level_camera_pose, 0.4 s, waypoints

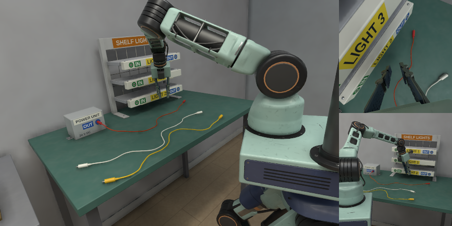R -59 289 1093, -1 93 36, 100 0 2, 30. Base. Camera 1193, -3 34 94, 100 9 0
R485572523499593536600500502030 B500500500

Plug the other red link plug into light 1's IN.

R512580553514582556597500476030
